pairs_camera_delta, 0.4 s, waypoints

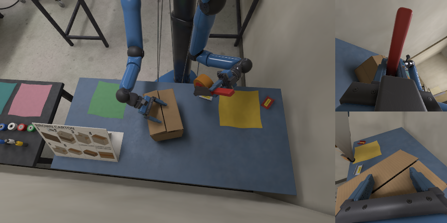R -33 8 898, 84 39 36, -29 91 -31, 94. L 227 -96 802, -76 63 -17, -53 -75 -40, 26. Base. Camera 1067, -6 -34 -94

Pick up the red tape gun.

R: position x=+1 y=+3 z=+7 rotation rx=+0.2 ry=-0.6 rz=-0.6 grip=-1 | L: position x=-20 y=+0 z=-10 rotation rx=+0.5 ry=+0.5 rz=+3.3 grip=-26 | base forward=+0 left=+0 turn_left=+0.0
